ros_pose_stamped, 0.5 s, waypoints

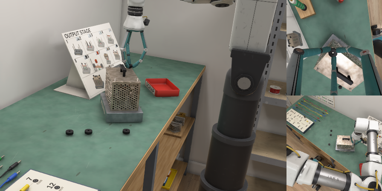R 453 -360 176, 0 0 -100, -65 76 0, 18, tips 0 -17 198, 10 7 197, -16 8 198. Base. Camera 8 906 560, 27 -89 -36, -94 -32 9
pose: {position: {x: 0.4528, y: -0.3596, z: 0.1759}, orientation: {x: 0.349, y: -0.937, z: 0.001, w: 0.001}}
gripper: {position: 0.0185}
thumb: {thumb_x: 0.0000, thumb_y: -0.0174, thumb_z: 0.1977}
index: {index_x: 0.0097, index_y: 0.0066, index_z: 0.1974}
middle: {middle_x: -0.0159, middle_y: 0.0080, middle_z: 0.1981}
base: {forward: 0.0000, left: 0.0000, turn_left: 0.000}

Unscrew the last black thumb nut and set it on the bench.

pose: {position: {x: 0.4536, y: -0.3586, z: 0.1758}, orientation: {x: 0.823, y: -0.568, z: 0.002, w: 0.000}}
gripper: {position: 0.0036}
thumb: {thumb_x: 0.0000, thumb_y: -0.0009, thumb_z: 0.1920}
index: {index_x: -0.0086, index_y: -0.0064, index_z: 0.1894}
middle: {middle_x: 0.0077, middle_y: -0.0062, middle_z: 0.1878}
